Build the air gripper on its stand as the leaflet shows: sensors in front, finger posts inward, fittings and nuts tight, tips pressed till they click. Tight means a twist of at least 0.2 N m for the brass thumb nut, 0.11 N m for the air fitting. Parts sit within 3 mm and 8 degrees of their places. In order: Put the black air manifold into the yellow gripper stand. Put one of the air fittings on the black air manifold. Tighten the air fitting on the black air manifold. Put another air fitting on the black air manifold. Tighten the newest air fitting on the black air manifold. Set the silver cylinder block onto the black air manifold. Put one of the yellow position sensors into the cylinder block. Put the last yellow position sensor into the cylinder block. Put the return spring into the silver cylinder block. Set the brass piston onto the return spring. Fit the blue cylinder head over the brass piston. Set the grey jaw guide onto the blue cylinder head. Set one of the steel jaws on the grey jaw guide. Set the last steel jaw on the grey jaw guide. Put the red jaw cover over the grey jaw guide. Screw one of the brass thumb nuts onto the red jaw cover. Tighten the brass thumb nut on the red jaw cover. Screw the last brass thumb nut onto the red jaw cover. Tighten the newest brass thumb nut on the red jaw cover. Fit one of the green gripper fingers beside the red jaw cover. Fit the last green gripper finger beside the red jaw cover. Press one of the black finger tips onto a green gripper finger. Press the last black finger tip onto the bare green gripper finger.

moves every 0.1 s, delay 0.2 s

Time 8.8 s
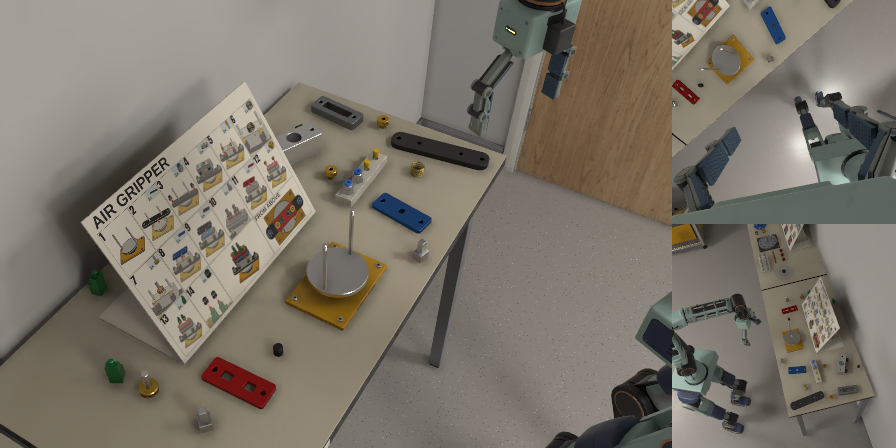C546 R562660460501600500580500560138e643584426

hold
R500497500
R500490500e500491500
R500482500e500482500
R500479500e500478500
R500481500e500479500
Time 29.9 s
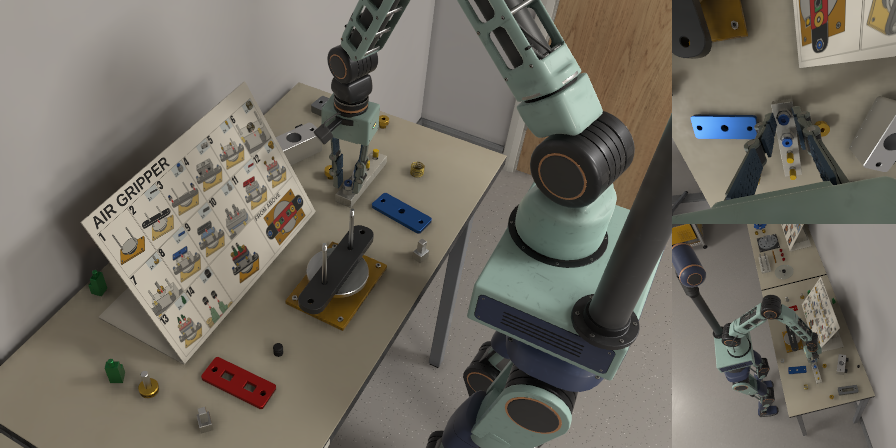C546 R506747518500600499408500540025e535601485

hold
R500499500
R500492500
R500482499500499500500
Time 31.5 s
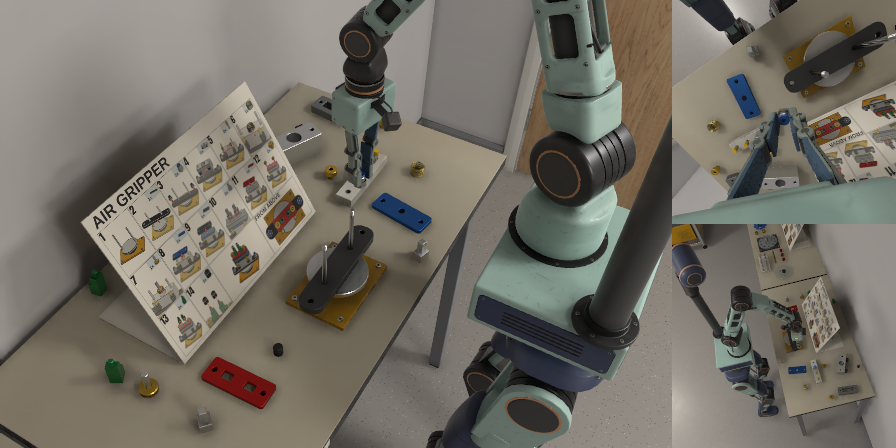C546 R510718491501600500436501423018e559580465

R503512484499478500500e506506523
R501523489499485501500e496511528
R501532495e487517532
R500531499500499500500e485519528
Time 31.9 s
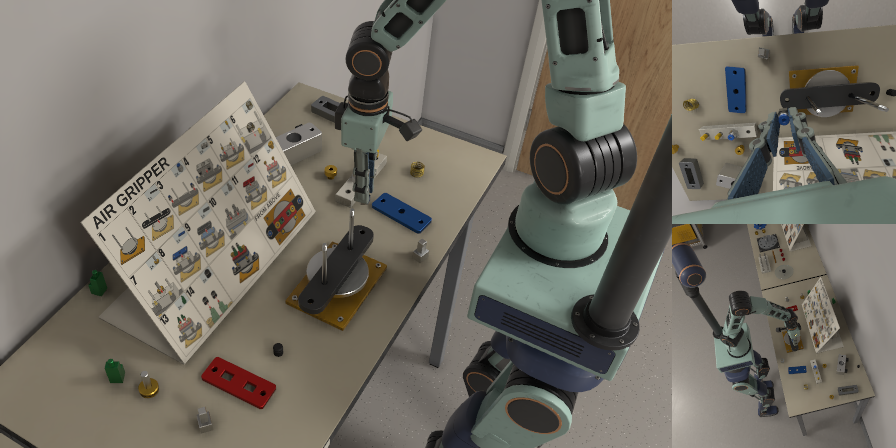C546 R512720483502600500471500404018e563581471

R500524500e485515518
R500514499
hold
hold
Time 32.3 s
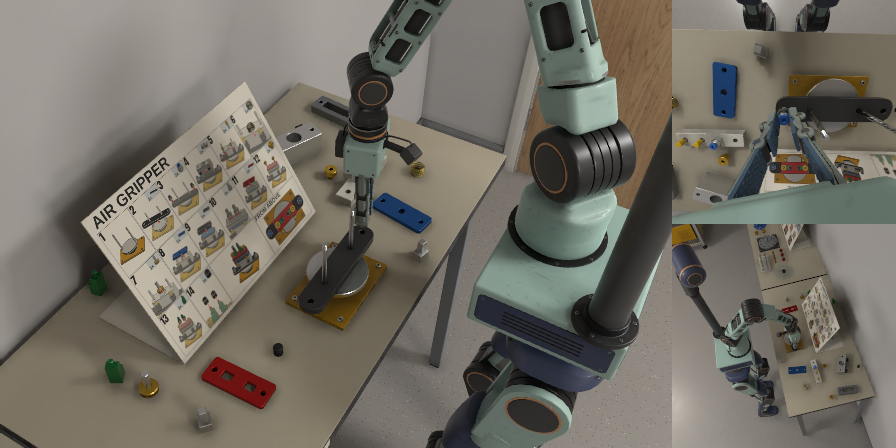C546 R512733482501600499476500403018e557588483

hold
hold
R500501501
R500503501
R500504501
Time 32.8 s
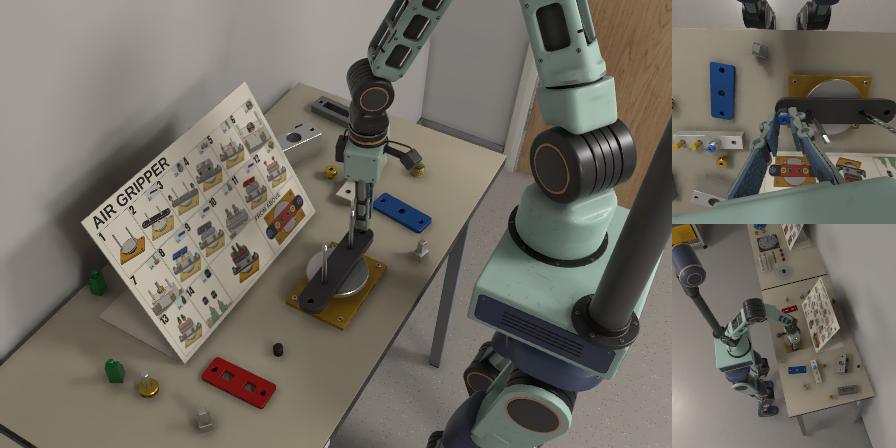C546 R512734481501600500476500403018e556589483

R500505500
R500505500
R500505500
R500504500
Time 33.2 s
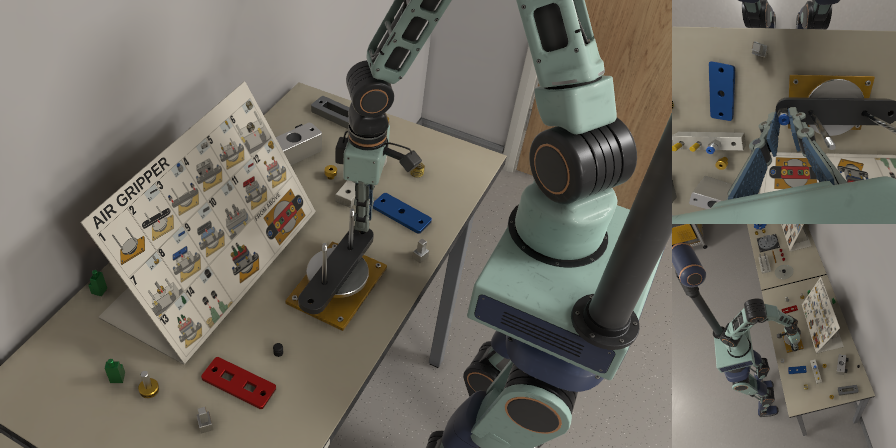C546 R512736482501600500476500403018e555590484

hold
hold
R500501500500524500500
R500501500500548501500
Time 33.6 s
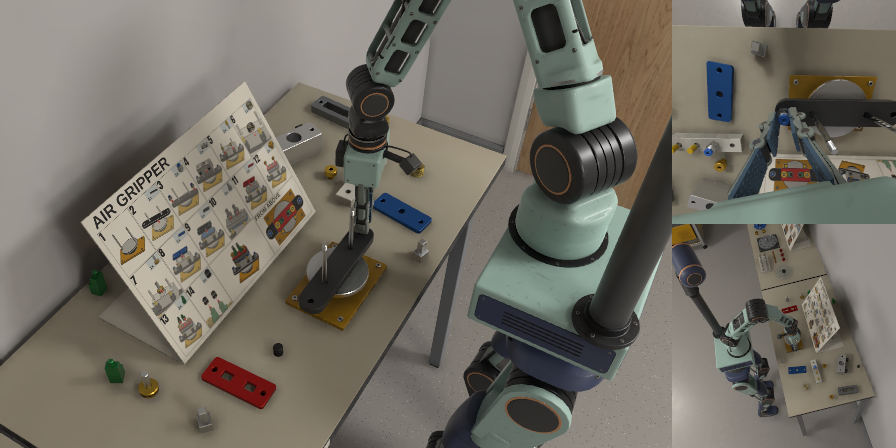C546 R512737482501600500476500403018e554590484

R500501500501556500500
R500501500501557500500
R500501500501557500500
R500501500500558500500
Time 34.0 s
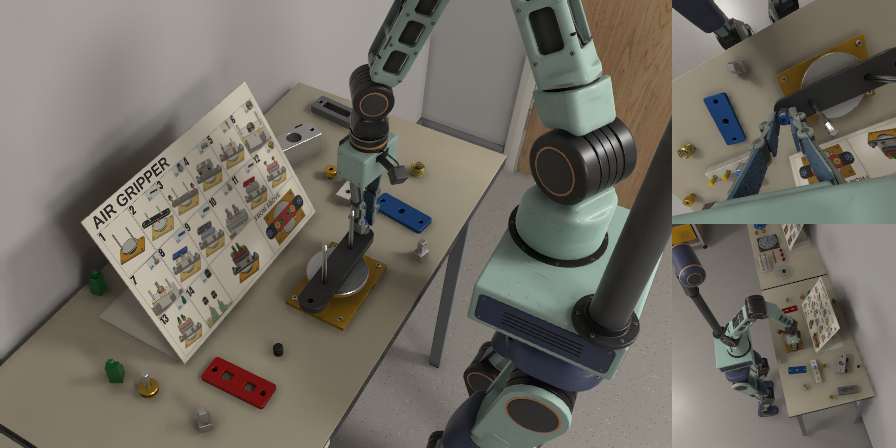C546 R512737482501600499428500430018e551589479

R500501500500558500500
R500501500500558500500
R500501500500557500500
R500501500500557500500
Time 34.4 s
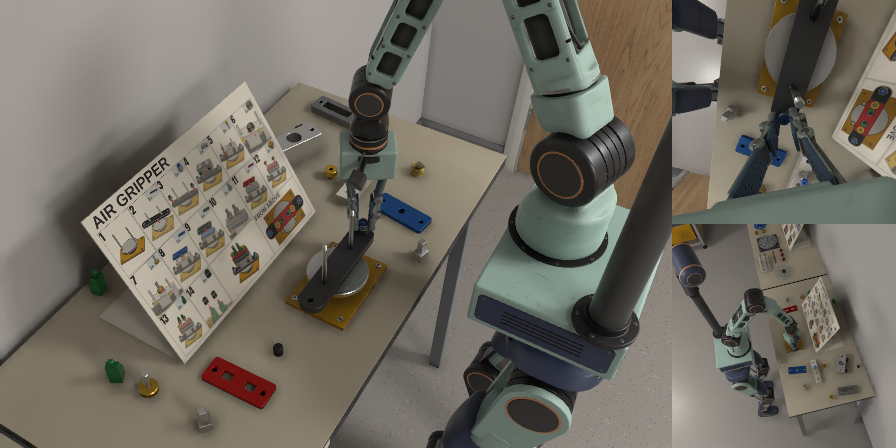C546 R512737482500600499402500520018e546587471

R500501500500558499500
R500501500500557499500
R500501500500557500500
R501501500500557500500e489501482
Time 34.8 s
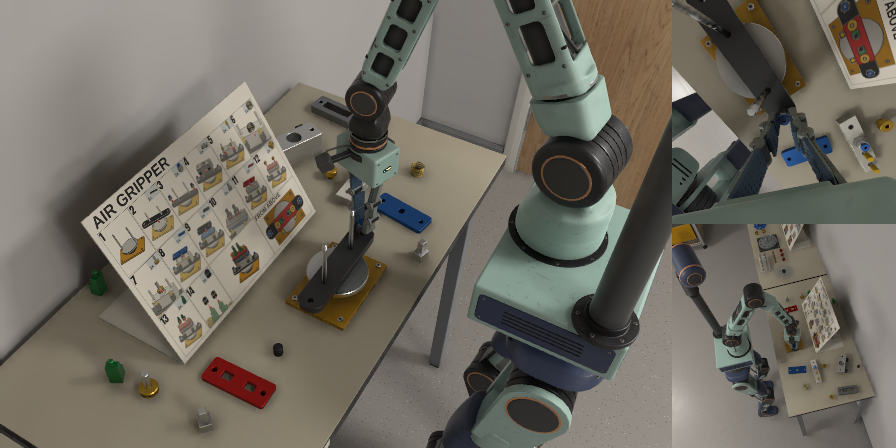C546 R512737482501600499442501581018e543587467

R501501500500557500500
R500501499500557499500
R500501499500558499500
R500501499500558500500
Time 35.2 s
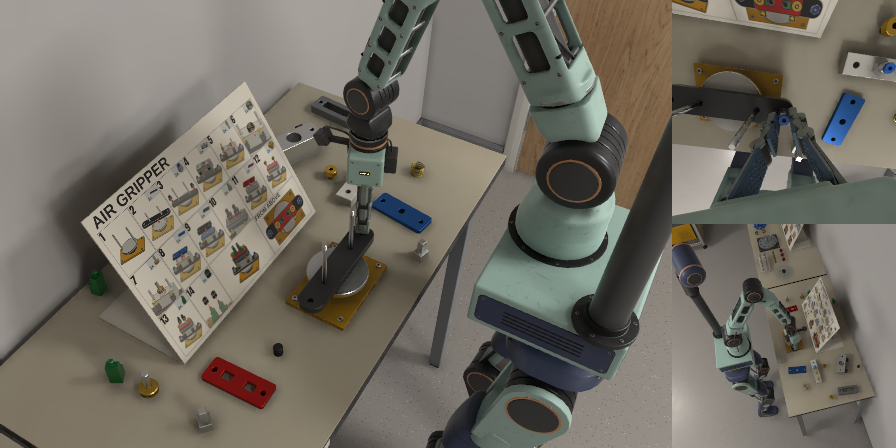C546 R512737482500600499534501594018e538587458

R500502500500557500500
R500502500500557500500
R500502499500557500500
R500501499500556500500
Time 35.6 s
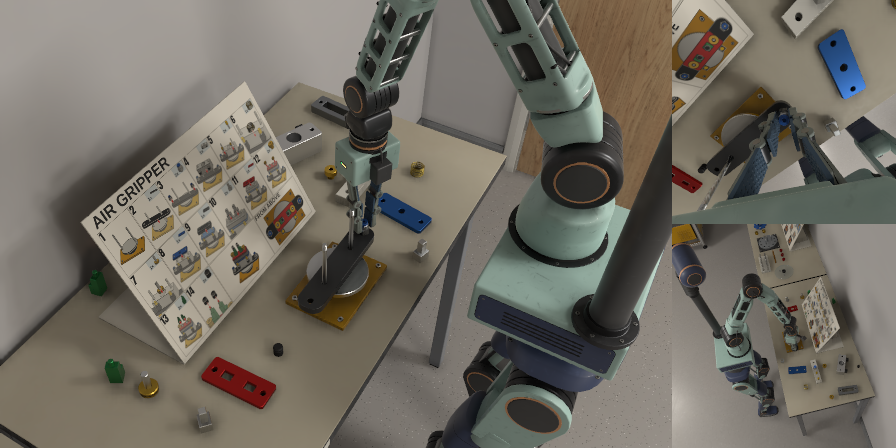C546 R512737482501600499589500545018e535588453

R500502499500557500500
R500502499500558500500
R500502499500557500500
R500502499500557499500
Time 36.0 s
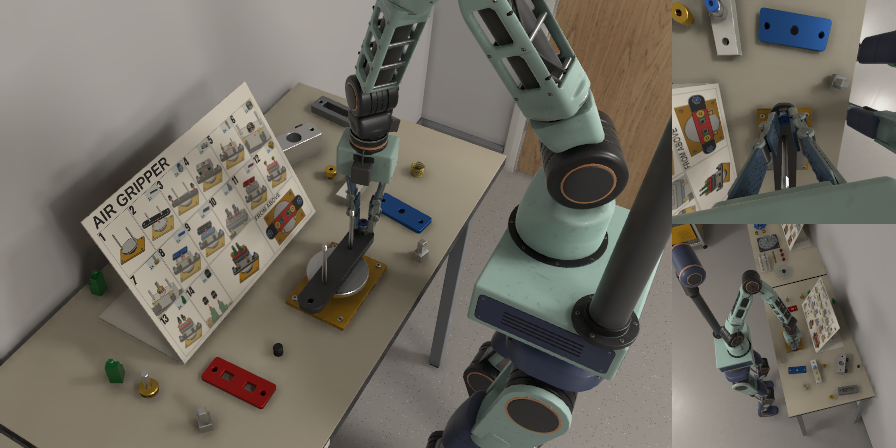C546 R512737482500600499592500462018e531589447

R500502499500557499500
R500502499500557500500
R500502499500557500500
R500502499500558499500e486514478
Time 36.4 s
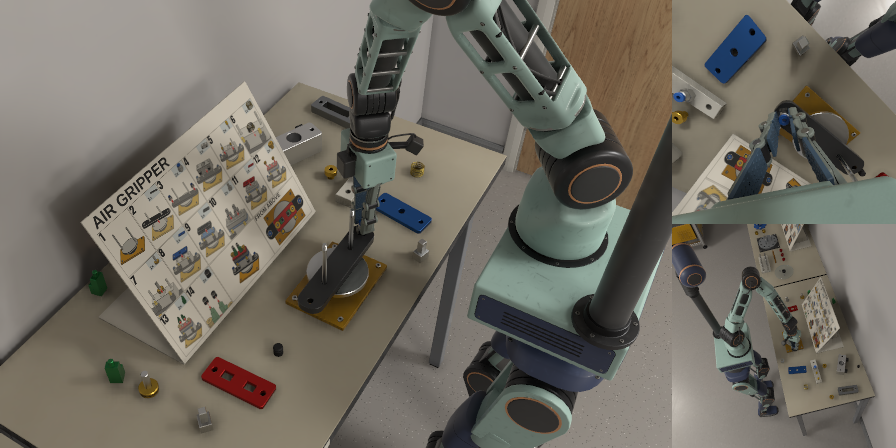C546 R512738482500600499531499405018e526592439

R499502499500557499500
R500502499500552500500
R500502500500533500500
hold
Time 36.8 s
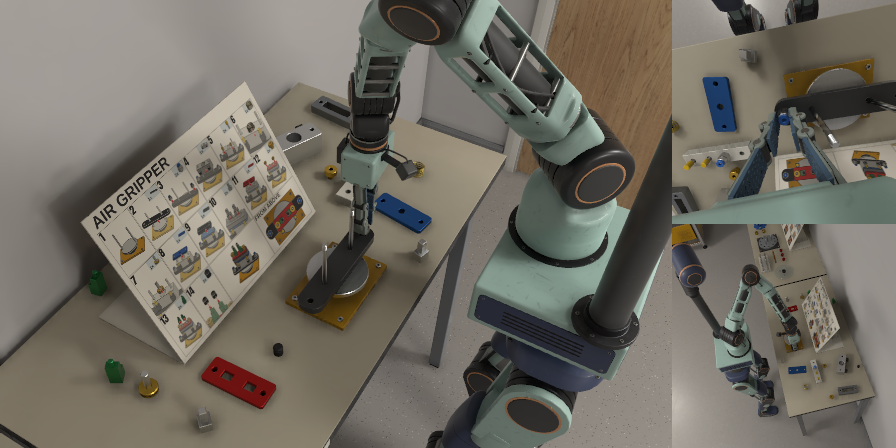C546 R512738482500600500440500420018e521598428

hold
R500502500500500500500
R500500500
hold
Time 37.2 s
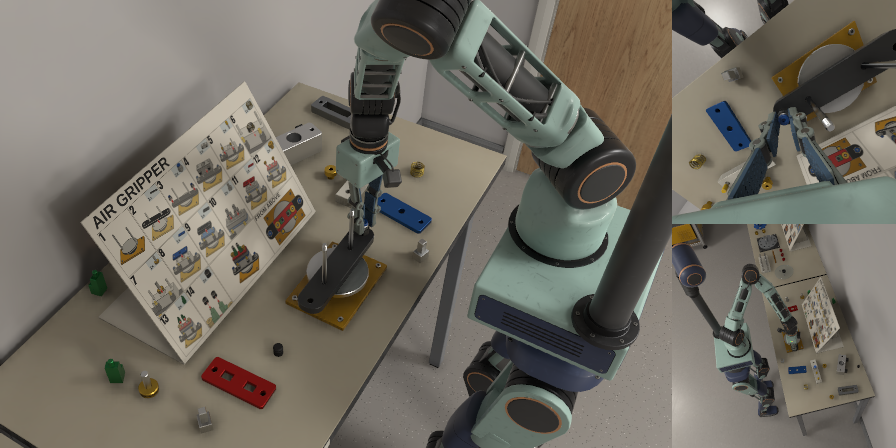C546 R512738482500600500426500433018e520599428

hold
hold
R500500500500500500510
R500501500500500500508
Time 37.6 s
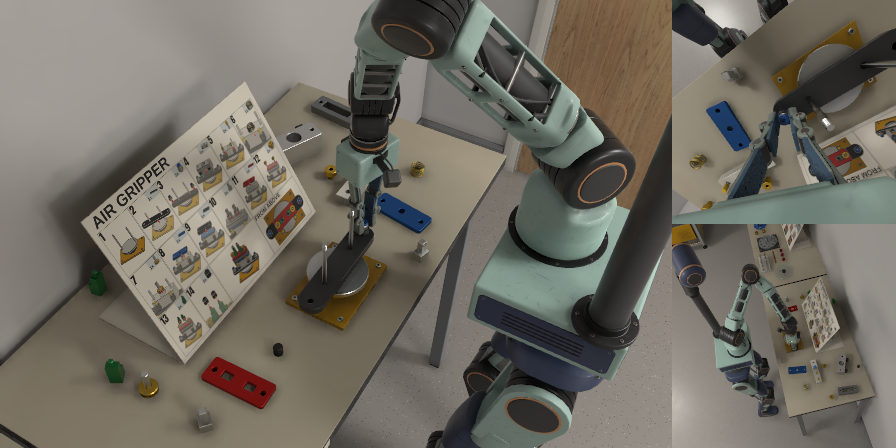C546 R512737482500600500426500433018e520599427

hold
R500501500
R500501500500498500500
R500500500500480500500
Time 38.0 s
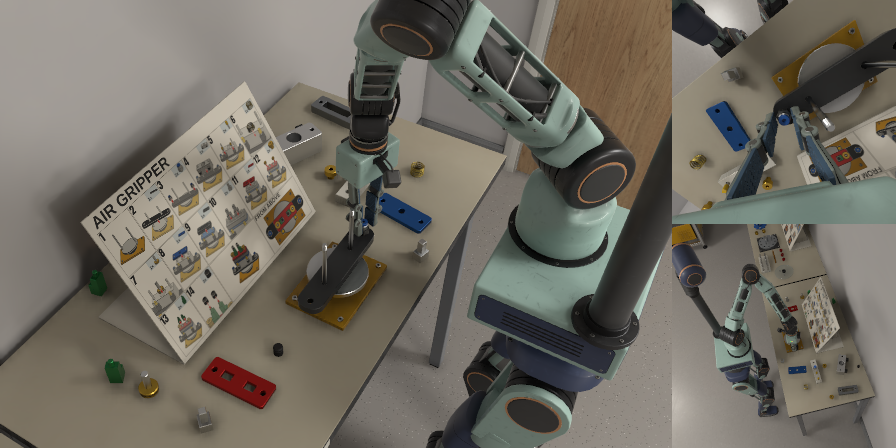C546 R512738482500600500426500433026e520599428

R500499500500458500500
R500499500500446500500
R500500500500443500500
R500500500500443500500
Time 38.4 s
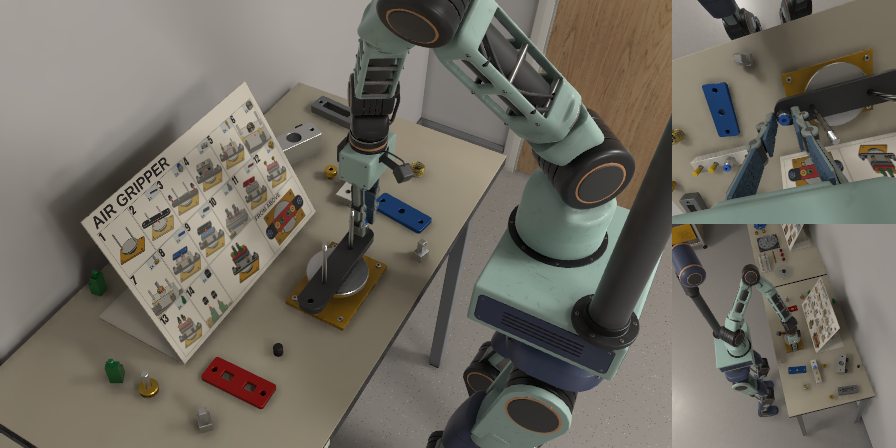C546 R512738482500600500459500409026e522597431

R500500500500443500500
R500500500499443500500
R500500500500443500500
R500500500500442500500
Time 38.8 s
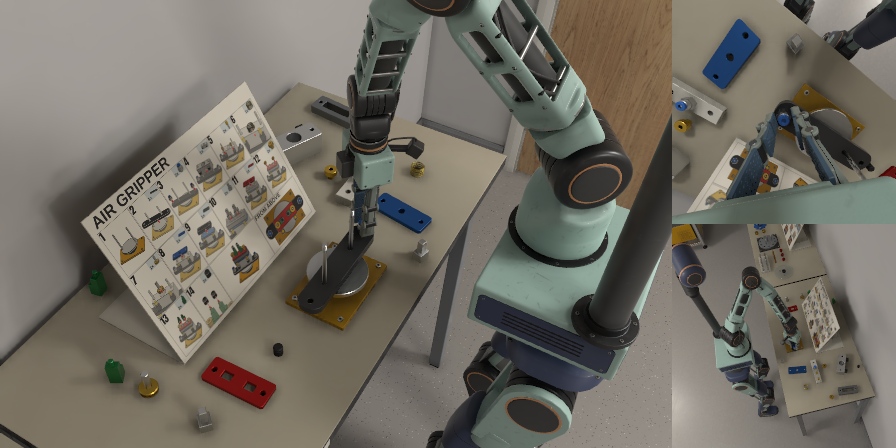C546 R512738482500600500543500410026e527592439

R500499499500443500500
R500499500500443500500
R500500500500443500500
R500500500500443500500e507497514
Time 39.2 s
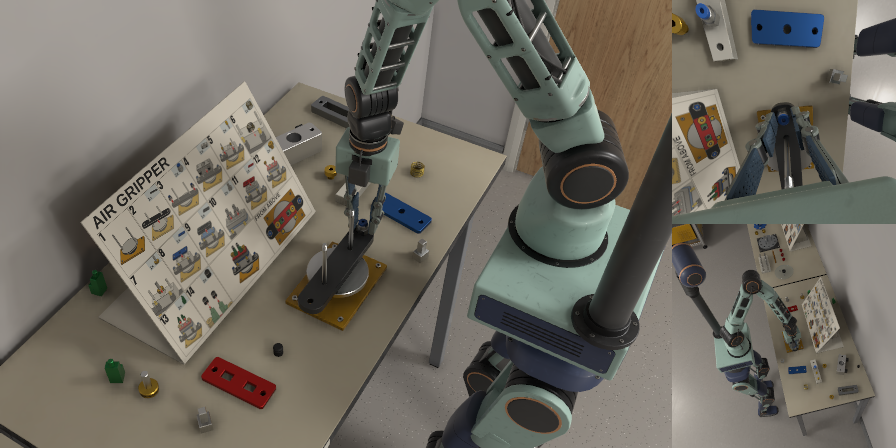C546 R512738481500600500597500474026e531589447

R500500500500443500500
R500500500500443500500
R500500501500443500500
R500500500500444500500
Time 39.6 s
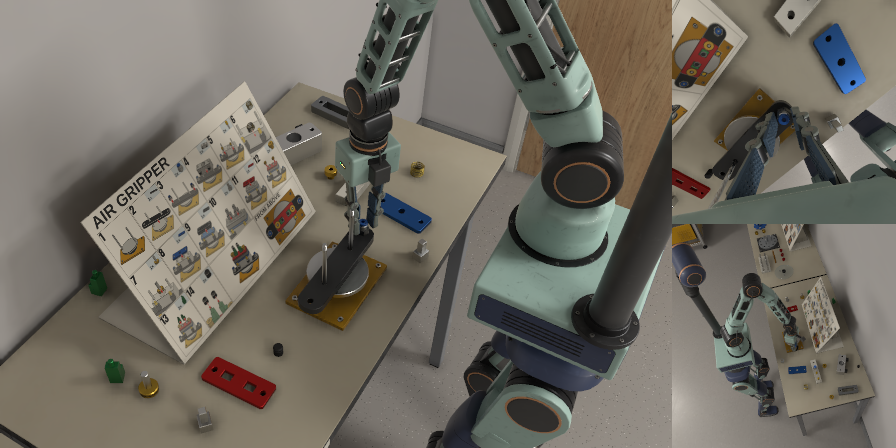C546 R512738481500600500575500566026e536587456

R500500500500443499500
R500500500500444499500
R500500500500444500500
R500500500499444500500
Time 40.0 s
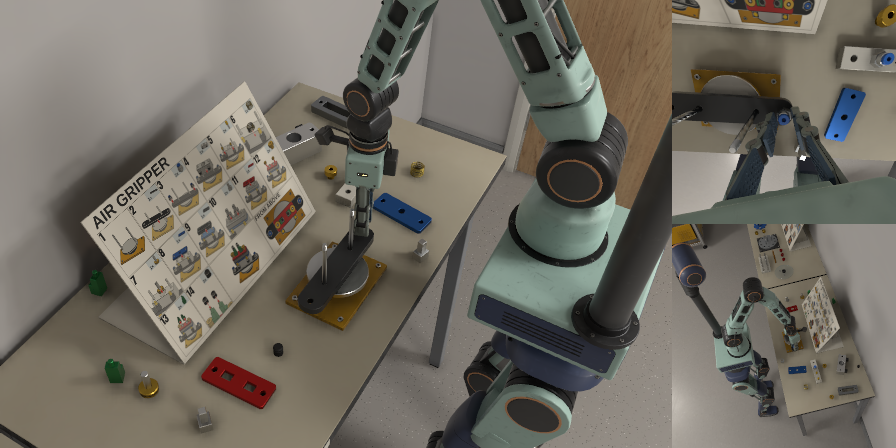C546 R512738482501600500499500600026e540587462

R500500500499443500500
R500500500500443500500
R501500500500444500500
R500500500500444500500
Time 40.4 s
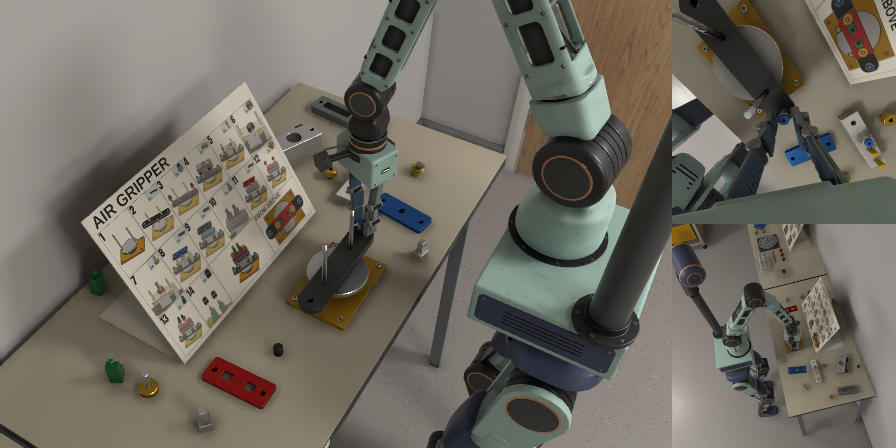C546 R512738482501600499431501572026e543587467

R500500500500444500500
R500500500500443500500e509502512
R501500500500443500500
R500500500500443500500
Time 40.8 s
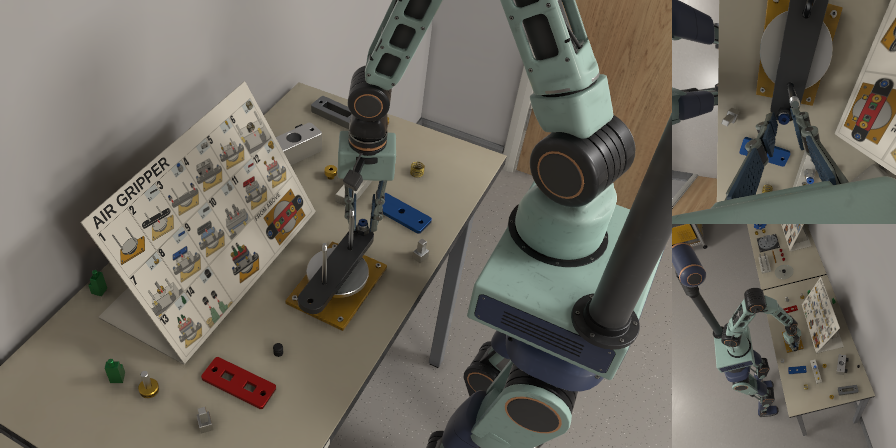C546 R512738482501600500401501484026e548588475

R500500500500443500500
R500500500499444500500
R500501500499445500500
R500500501500462500500
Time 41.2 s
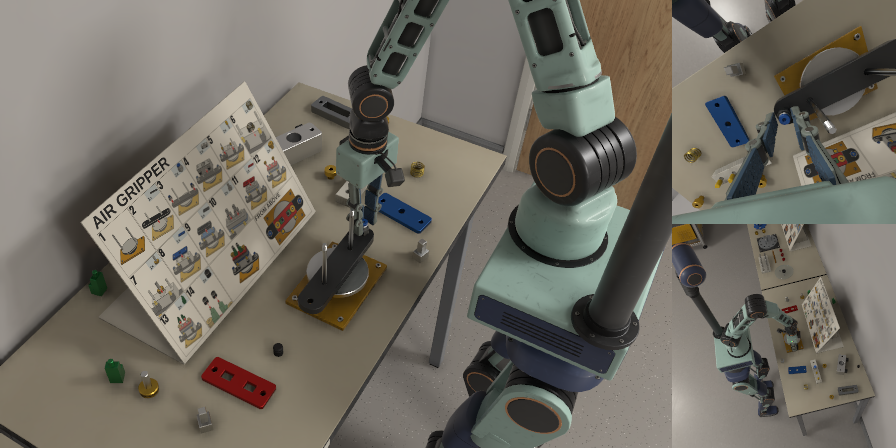C546 R512737482501600500439501420026e551589480

R500500500500485500500
hold
hold
R500500500500501500484
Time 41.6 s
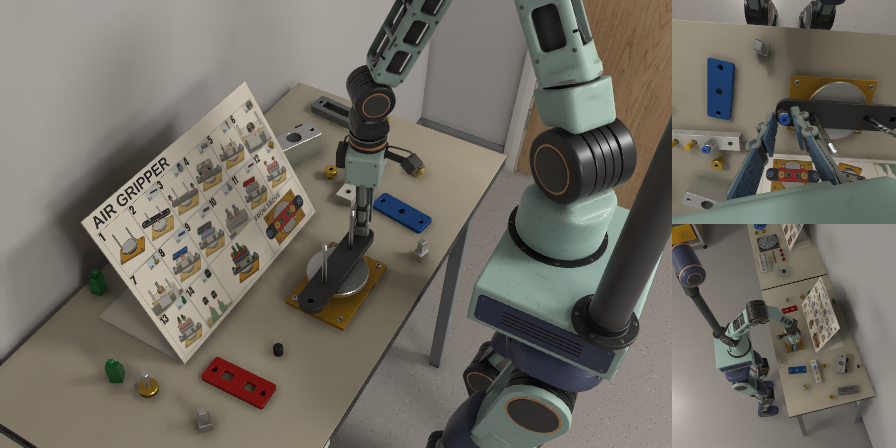C546 R512738482501600500480500402026e554591485

hold
hold
hold
hold
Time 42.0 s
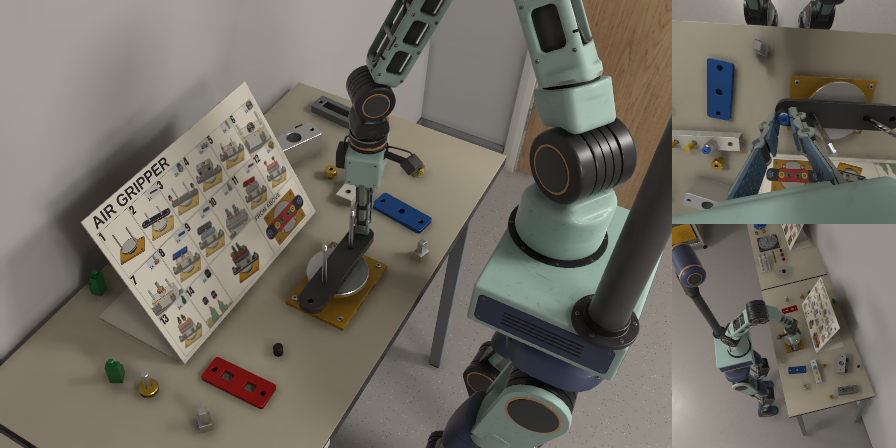C546 R512738482501600500480500402018e554591485

hold
R500500500500501500500
R500500500500519500500
R500500500500542500500
R500500500500554500500
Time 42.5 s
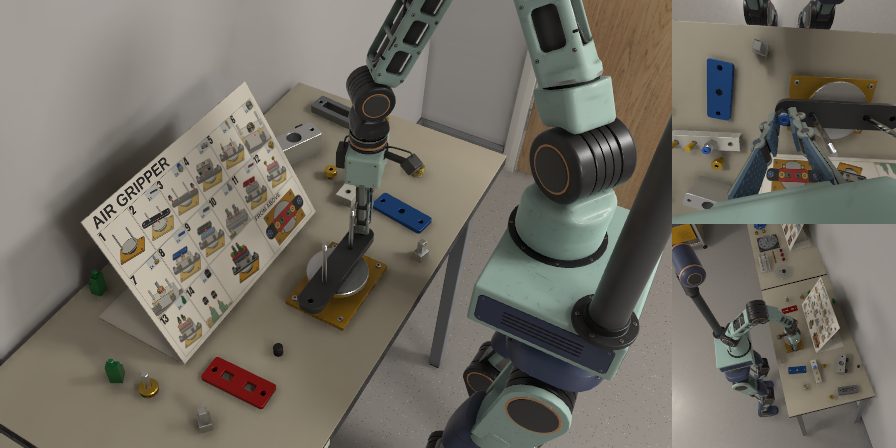C546 R512738482501600500479500402017e554591485

R500500500500557500500
R500500500500557500500e488495480
R500500500500557500500
R500500500501557500500
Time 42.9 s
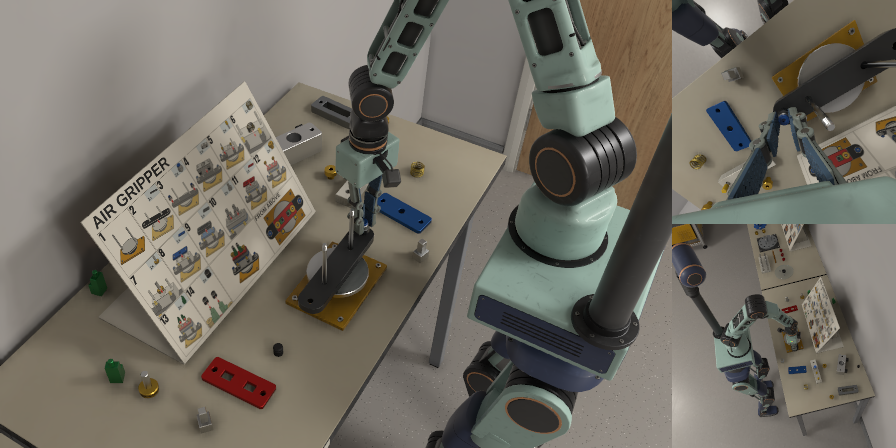C546 R512738482501600500419500441017e551589479

R500500500501557500500
R500500500500557500500
R500500500500557500500
R500500500500557500500
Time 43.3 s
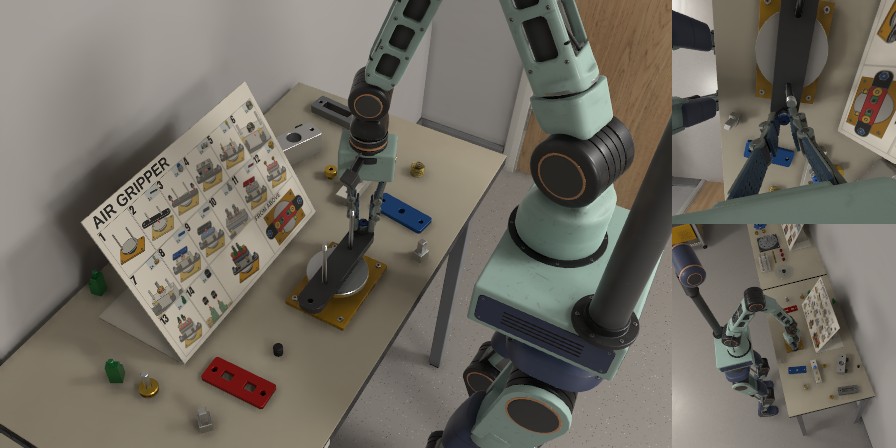C546 R512738482500600500403500523017e546587471

R500500500500557500500
R500500500500557500500
R500500500500557500500
R500500500500556500500
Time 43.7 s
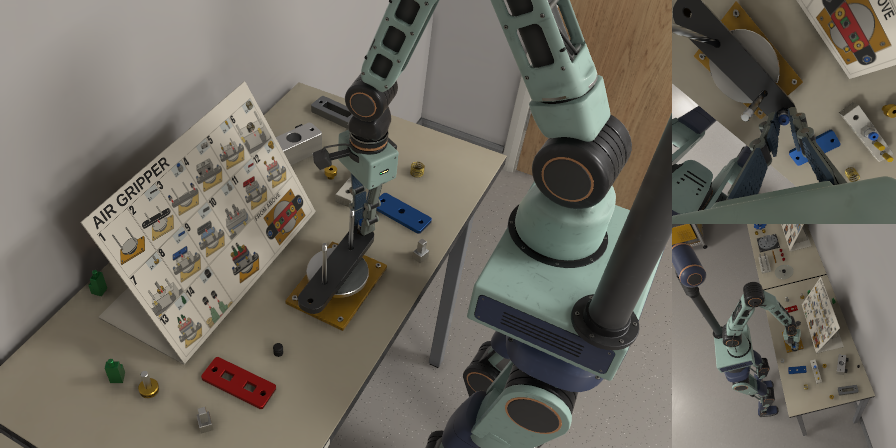C546 R512738482500600500455500589017e542587466

R500500500500557500500
R500500500500557500500
R500500500499557500500
R500500500499557500500
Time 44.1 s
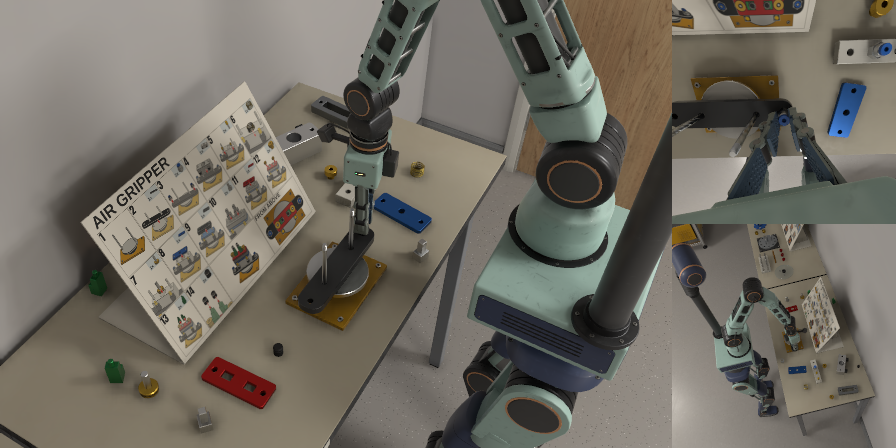C546 R512738482500600500549500587017e538587458

R500500500500557500500
R500500499500557500500
R500500499500557500500e488505481
R500501500500557500500
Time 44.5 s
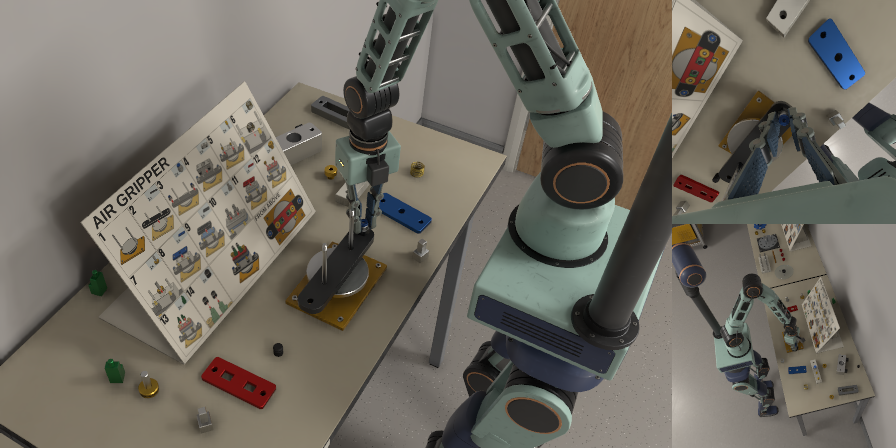C546 R512738482500600499598500520017e534588452

R500501500500557499500
R500501500500556499500
R500501500500556500500
R500501500500557500500
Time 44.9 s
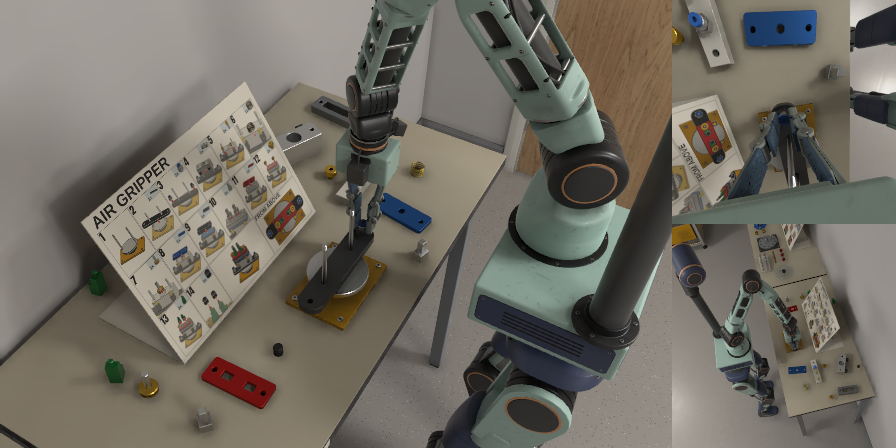C546 R512738482500600499585499447017e530590446

R500501500500557499500
R500501500500557499500
R500501500500556499500
R500501500500557499500e487514478
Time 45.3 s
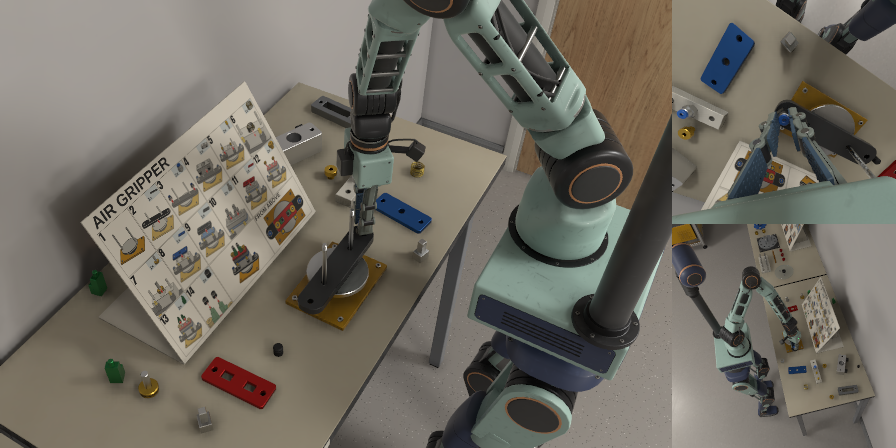C546 R512738482500600499515499401017e525593438

R500501500500555499500
R500501500500538500500
R501501500500515500500
hold
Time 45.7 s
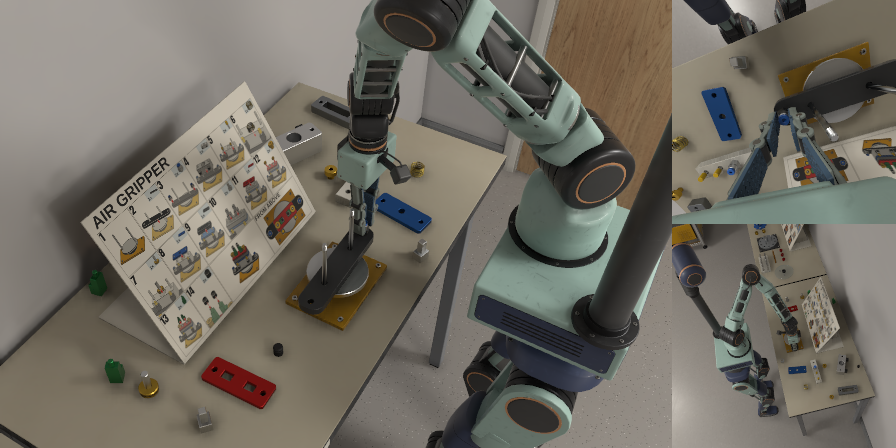C546 R512738481500600499430500428017e520599428

hold
R500501500500499500510
R500501500500499500508
hold
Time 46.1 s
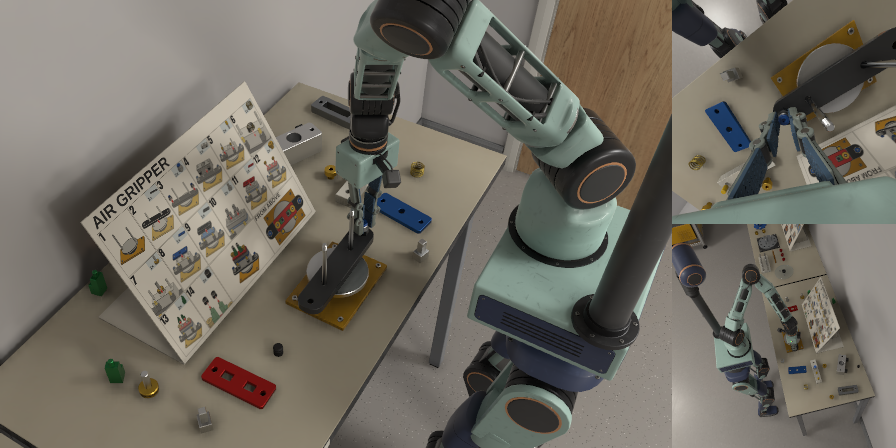C546 R512738481500600499425500433017e520599428

hold
R501500500500491500500
R501500500500469500500
R500500500500450500500
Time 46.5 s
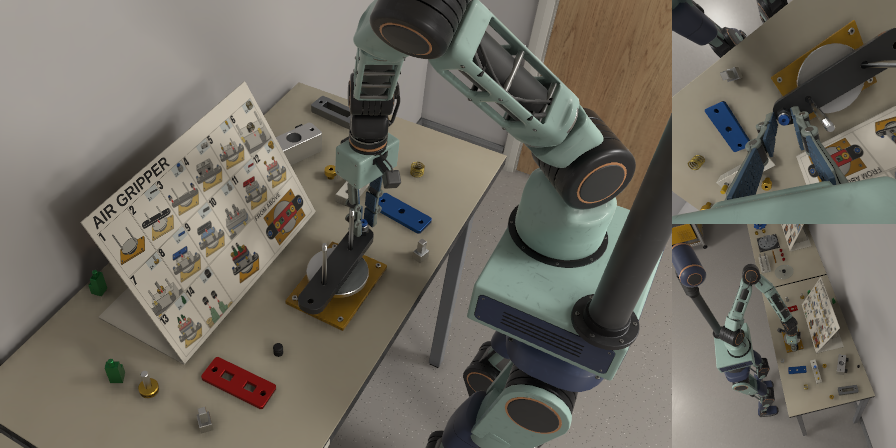C546 R512738482500600499426500433026e520599428

R500500501500444500500
R500499500500443500500e510490516
R500499500500443500500
R500500500500443500500
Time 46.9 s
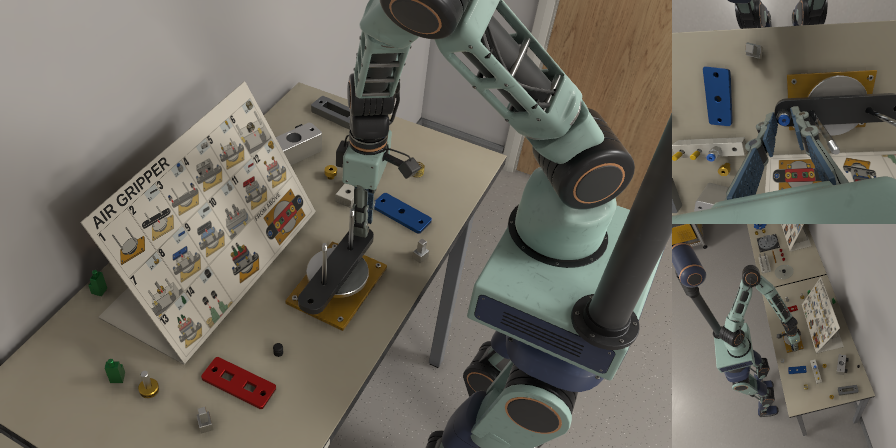C546 R512738482500600499480499402026e523595434

R500500501500443500500
R500500500500443500500
R500500500500443501500
R500500500500443500500
